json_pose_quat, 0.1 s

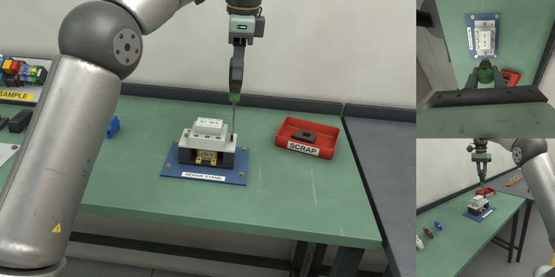R 578 -234 240, -1 1 -100, 100 6 -1, 31. Camera -161 -262 535, 84 9 -54, 14 -99 4
{"arm": {"position": [0.578, -0.234, 0.240], "rotation": [0.006, -0.685, -0.729, 0.002], "gripper": 0.031}}

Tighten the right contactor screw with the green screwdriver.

{"arm": {"position": [0.579, -0.236, 0.237], "rotation": [0.001, -0.843, -0.538, 0.000], "gripper": 0.022}}
